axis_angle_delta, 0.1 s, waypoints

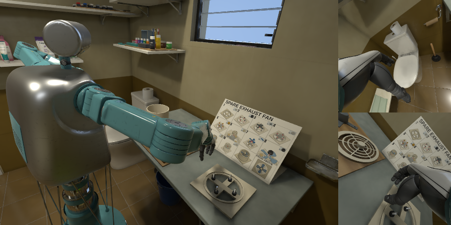R 443 -470 91, 0 0 -100, 100 -1 0, 47, tips 15 16 124, 24 78 126, 6 77 125. L 366 446 157, 0 0 -100, -91 -42 0, 96, tips 15 12 123, 21 -106 124, 4 -106 125. Base. Camera -194 -767 627, 69 59 -42, 66 -75 4

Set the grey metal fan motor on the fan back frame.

right position: 4.0 7.5 1.0; rotation: 0.06 -0.04 -1.00 2.8; gripper: 5.8; thumb: 0.0 -0.5 0.0; index: 0.0 0.6 0.0; middle: 0.0 0.6 0.0
left position: 0.0 0.0 0.0; rotation: -0.18 0.26 -0.95 0.4
base: 0.0 0.0 0.0
